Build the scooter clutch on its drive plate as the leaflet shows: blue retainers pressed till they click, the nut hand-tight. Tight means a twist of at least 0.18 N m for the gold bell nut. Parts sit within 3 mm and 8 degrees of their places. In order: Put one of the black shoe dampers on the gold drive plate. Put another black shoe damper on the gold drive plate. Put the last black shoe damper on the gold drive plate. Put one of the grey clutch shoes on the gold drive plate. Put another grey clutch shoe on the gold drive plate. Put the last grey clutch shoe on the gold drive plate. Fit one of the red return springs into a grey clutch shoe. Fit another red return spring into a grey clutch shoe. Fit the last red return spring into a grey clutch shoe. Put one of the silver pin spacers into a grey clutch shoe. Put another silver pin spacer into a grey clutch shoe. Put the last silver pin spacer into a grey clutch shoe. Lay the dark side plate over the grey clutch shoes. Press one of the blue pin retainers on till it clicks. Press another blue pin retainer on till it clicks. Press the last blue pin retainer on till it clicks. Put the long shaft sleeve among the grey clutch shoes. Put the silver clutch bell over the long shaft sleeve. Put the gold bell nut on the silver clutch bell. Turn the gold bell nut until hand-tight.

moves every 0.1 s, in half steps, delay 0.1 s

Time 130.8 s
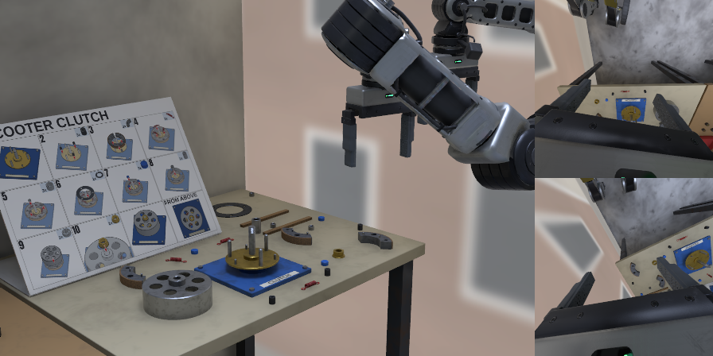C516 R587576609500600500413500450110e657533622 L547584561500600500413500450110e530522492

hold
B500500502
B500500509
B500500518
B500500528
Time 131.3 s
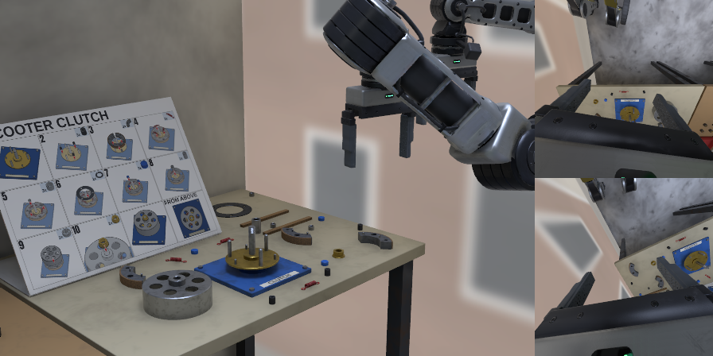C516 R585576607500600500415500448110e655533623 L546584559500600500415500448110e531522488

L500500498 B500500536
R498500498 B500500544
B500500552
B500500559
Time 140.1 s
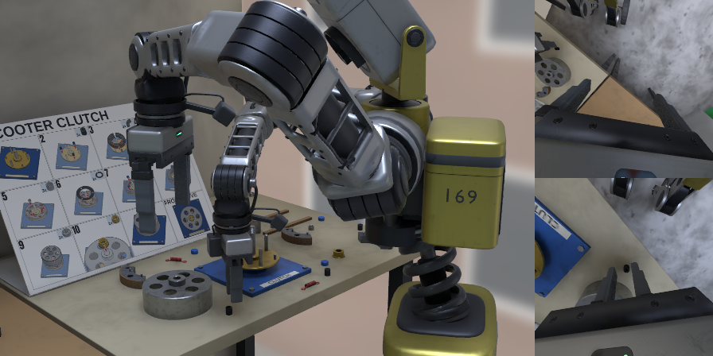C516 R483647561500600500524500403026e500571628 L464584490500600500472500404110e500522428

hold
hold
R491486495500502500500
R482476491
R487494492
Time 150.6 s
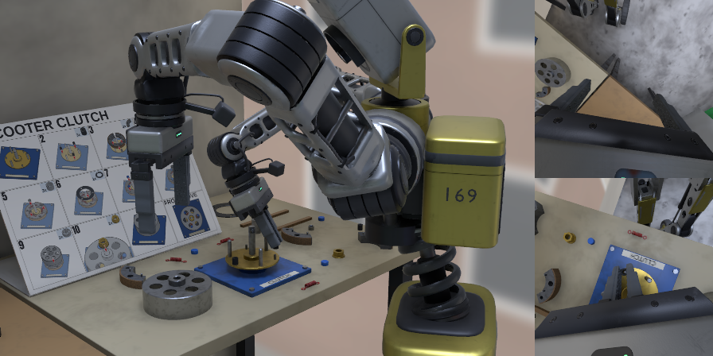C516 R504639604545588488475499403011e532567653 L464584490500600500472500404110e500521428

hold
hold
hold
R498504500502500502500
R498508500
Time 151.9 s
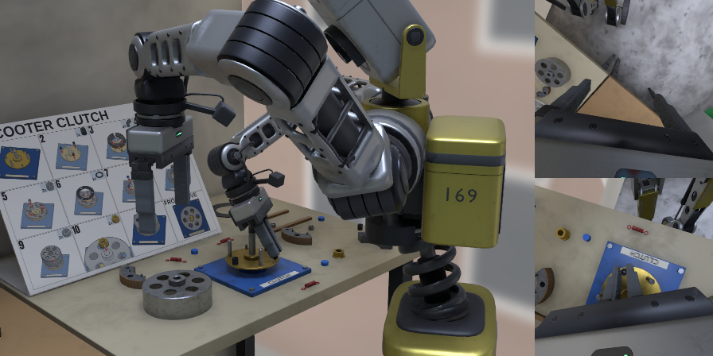C516 R504644604545589489475500403011e531569653 L464584490500600500472500404110e500521428

hold
hold
R500502500500500500510
R500502500500500500506
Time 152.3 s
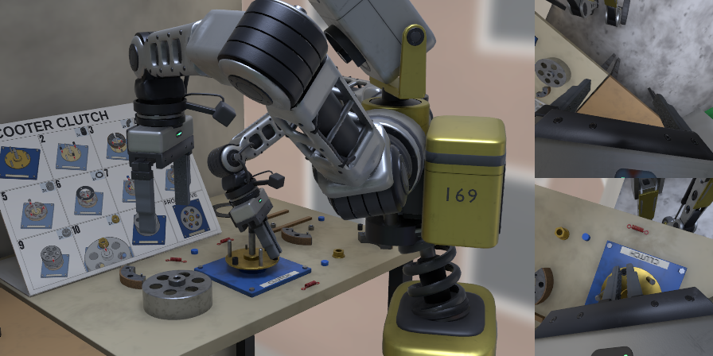C516 R504645604545589489475500403021e531569653 L464584490500600500472500404110e500521428

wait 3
R500500500
hold
hold
R503480504
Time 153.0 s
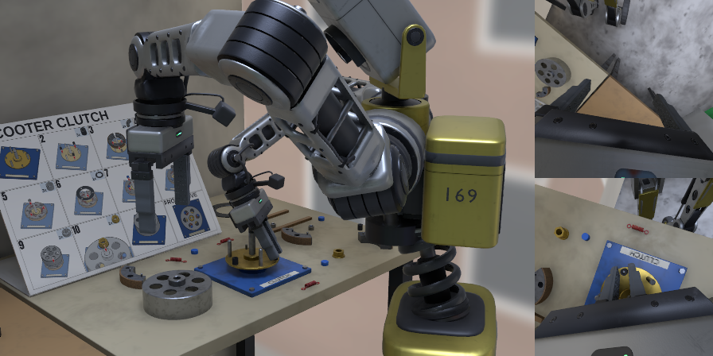C516 R504645604545589489475500403017e531569653 L464584490500600500472500404110e500521428

R510460513500504500500
R532460538500514500500
R554472565500524500503
R567484579500530500500
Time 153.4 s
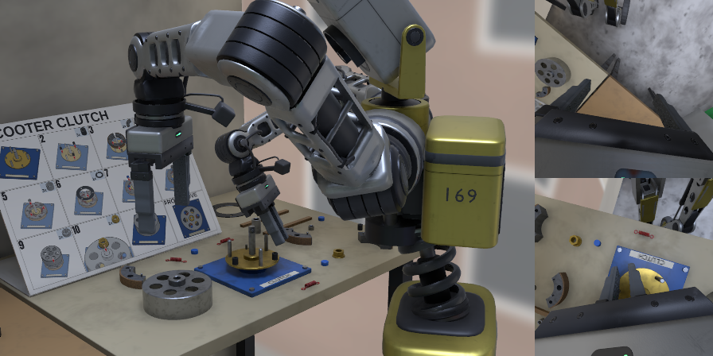C516 R508638609544589485468500405017e538567656 L464584490500600500472500404110e500521428

R567494581500530498503
R567500581500530498500
R567502583500530498500
R567502583500530500500
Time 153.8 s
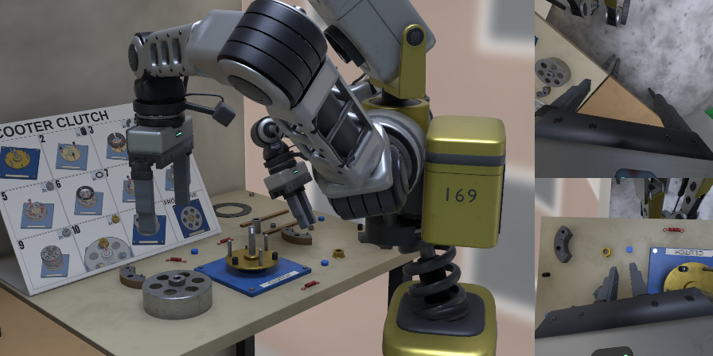C516 R523636627539589475447499415021e566568659 L464584490500600500472500404110e500521428

R567504583502530500500e597516475
R567504583502530498500e585522471
R567504583500530498504
R565508583500530500500
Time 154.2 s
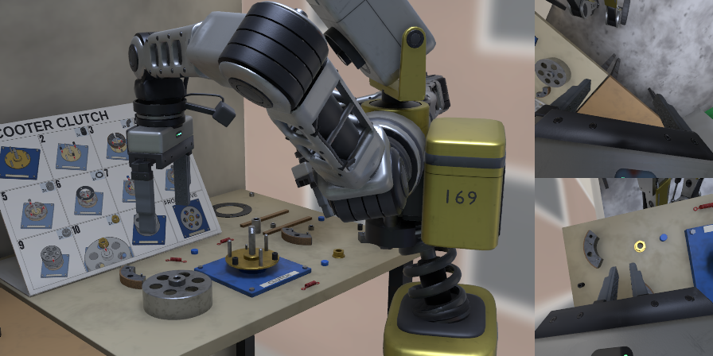C516 R538637646532588466429499430022e588572654 L464584490500600500472500404110e500522428

R565512583500530498500
R561520580500528498500
R555528570502524500500
R535534545502516500500e504504497
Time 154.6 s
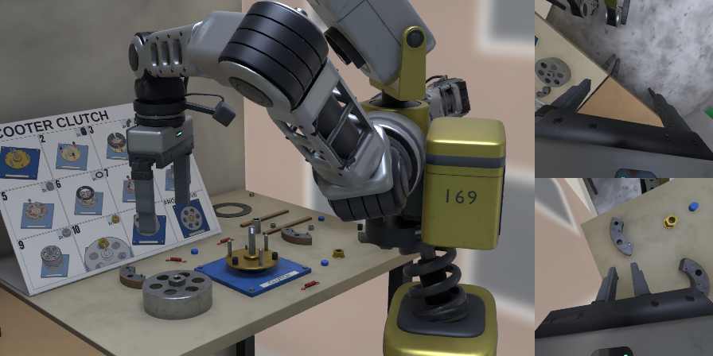C516 R553641663524588459415499448025e598573649 L464584490500600500472500404110e500522428

R513534520e494504503
R501522506e494502503
hold
hold
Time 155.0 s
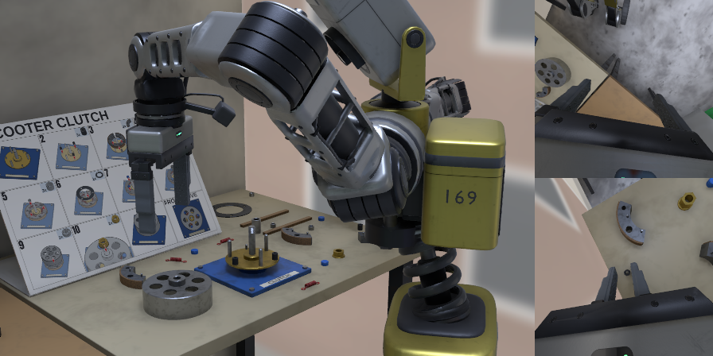C516 R556646667522588458412500452025e598574649 L464584490500600500472500404110e500522428

hold
hold
R496518501
R494532503
R494532503
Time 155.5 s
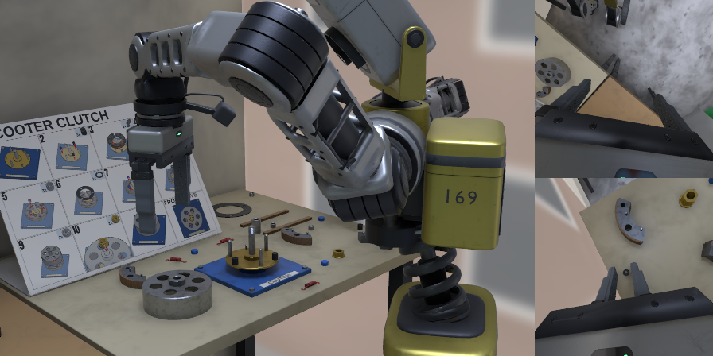C516 R556650668523588459412500452025e596573650 L464584490500600500472500404110e500522428

R498524500
R500512500
R500504500
hold
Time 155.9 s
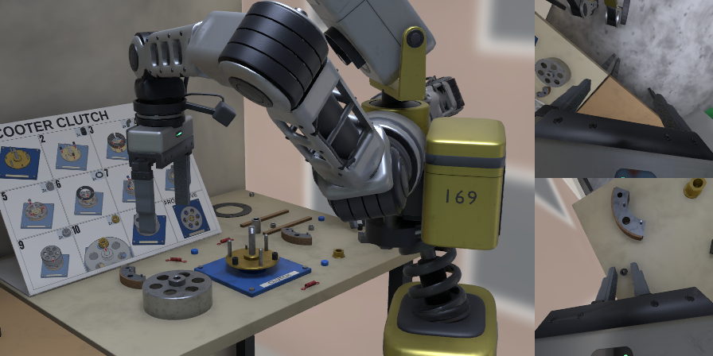C516 R555653668522588459412500452025e595573651 L464584490500600500472500404110e500522428

hold
R500500500500500500475
hold
hold
hold
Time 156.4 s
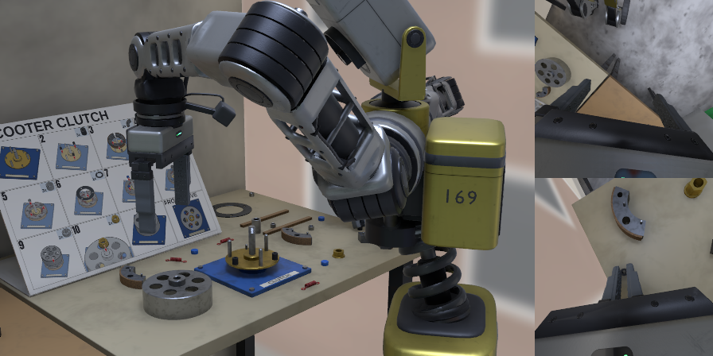C516 R555653668522588459412500452011e595573651 L464584490500600500472500404110e500522428

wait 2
R493478495
R481458485
R456454466
R432460450
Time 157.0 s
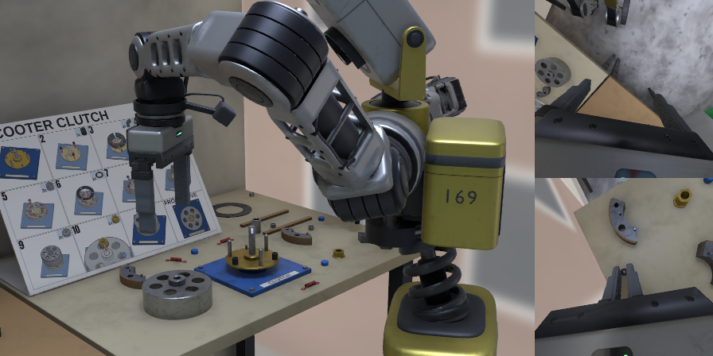C516 R550646664522588459412500452011e595573651 L464584490500600500472500404110e500522428

R420470439
R417476436500498500500
R415480436
R415482436
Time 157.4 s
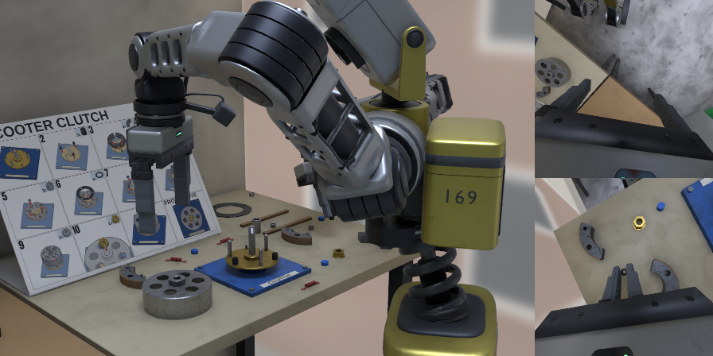C516 R532640650523589460413501451011e586571655 L464584490500600500472500404110e500522428

R415484436
R415484436
R415484436500498502500e420484516
R415484436e414478509 Le498496500
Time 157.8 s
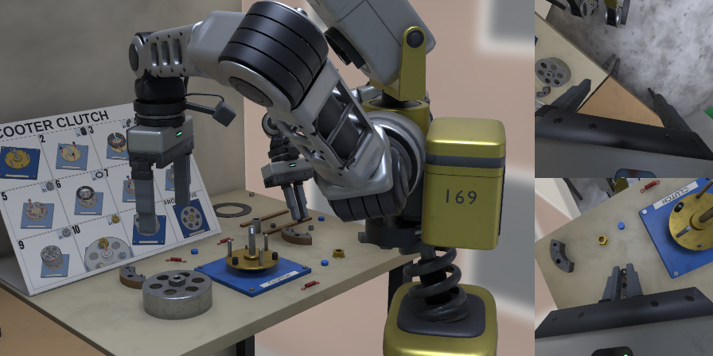C516 R516637638523588460413501451011e574570658 L464584490500600500472500404110e500522428

R415486436e409478502
R416490438498500500500
R420500439498498500500
R427512444
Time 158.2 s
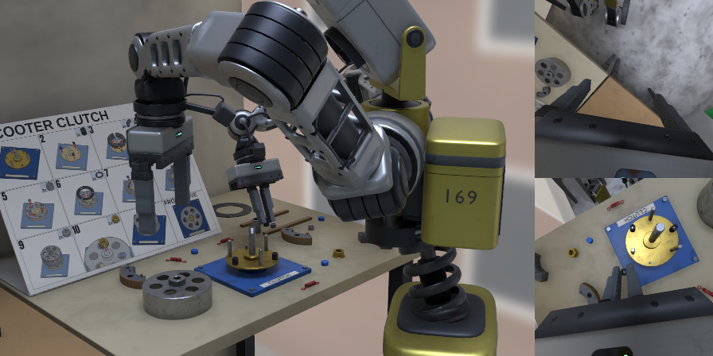C516 R495635622524588460414500449011e549565658 L464584490500600500472500404110e500522428

R454524465
R482530487
R496520499
R500508500
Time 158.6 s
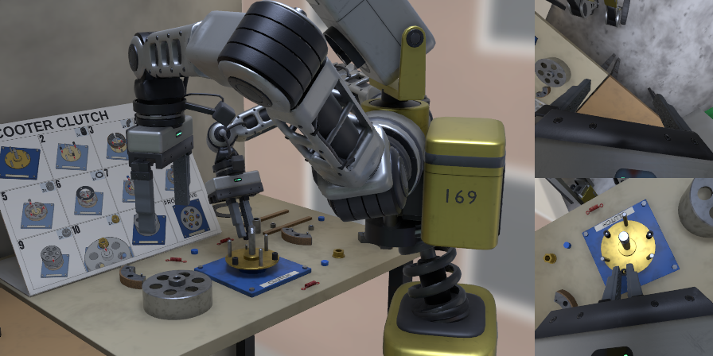C516 R488640618524588460414500449011e541566656 L464584490500600500472500404110e500522428

hold
hold
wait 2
R500504500
R500508500
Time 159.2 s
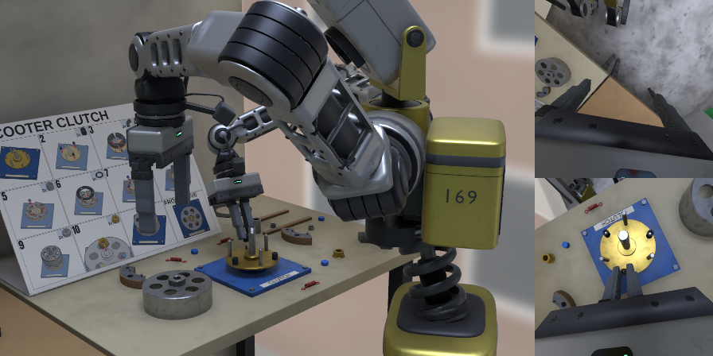C516 R488640618524588460414500449011e541566656 L464584490500600500472500404110e500522428

R500510502
R500508502
R500508500
R500508500
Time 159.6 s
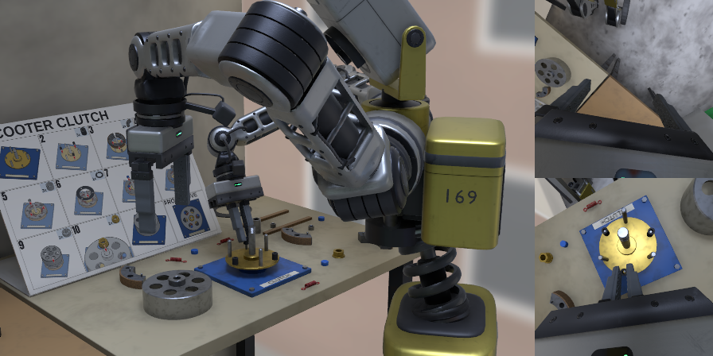C516 R488642618524588460414500449011e540567656 L464584490500600500472500404110e500522428

R500508500
R500510500
R500510500
R500508500
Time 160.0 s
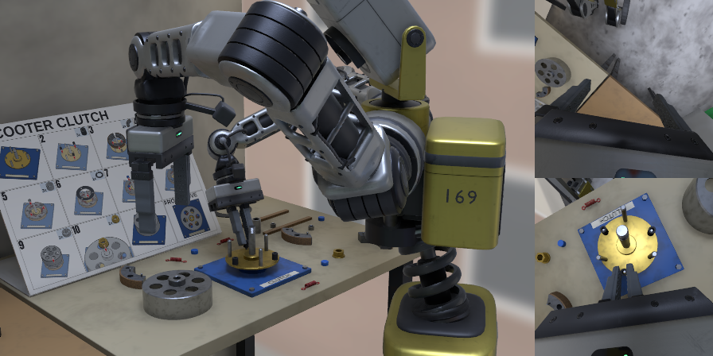C516 R488644618524588460414500449011e540568656 L464584490500600500472500404110e500522428

hold
R500502500
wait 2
R500502500500500500510
R500502500500500500505
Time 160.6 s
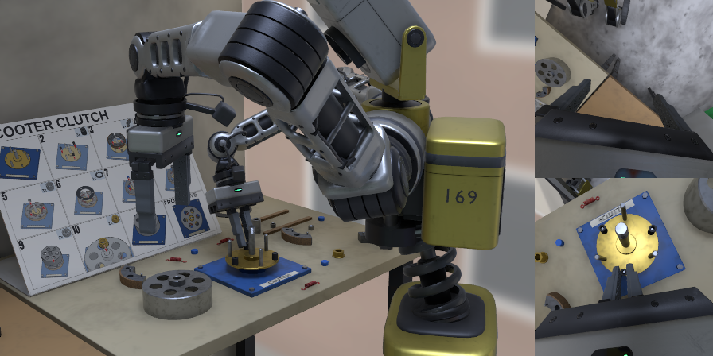C516 R488645618524588460414500449011e540568656 L464584490500600500472500404110e500522428

hold
hold
hold
hold
R502480502500500502500
